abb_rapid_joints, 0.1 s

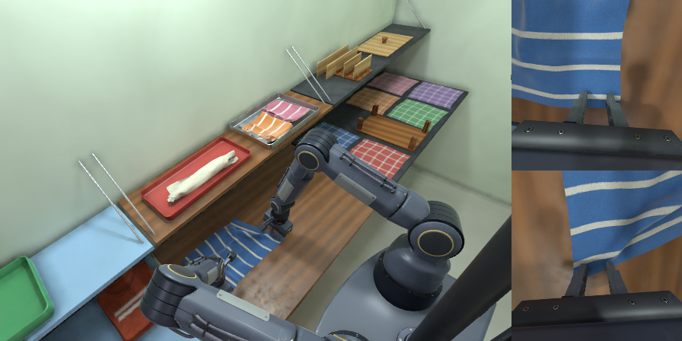R joints -16 73 -22 89 17 14 -97, 526 -123 18, 15 7 -99, 99 -1 15, 30. L joints 16 68 13 90 -71 27 -37, 526 178 18, 15 -7 -99, -99 -1 -15, 30. Torso joints 590. Base. Camera 53 343 1013, 55 -48 -69, -72 -69 -10
T_ROB_R: MoveAbsJ [-16.3,72.7,-22.2,89.1,17.3,13.8,-97.4], vmax, fine, tool0;
T_ROB_R: g_MoveTo 30.2;
T_ROB_L: MoveAbsJ [15.5,67.9,12.8,90.2,-71.0,27.1,-37.1], vmax, fine, tool0;
T_ROB_L: g_MoveTo 29.8;
Set_torso [589.9];
Set_base [0.0,0.0,0.0];

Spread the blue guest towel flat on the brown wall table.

T_ROB_R: MoveAbsJ [-15.6,72.6,-22.0,89.3,17.0,13.9,-97.8], vmax, fine, tool0;
T_ROB_R: g_MoveTo 30.5;
T_ROB_L: MoveAbsJ [15.7,68.0,12.8,90.5,-70.9,27.2,-37.4], vmax, fine, tool0;
T_ROB_L: g_MoveTo 30.0;
Set_base [0.0,0.1,0.0];
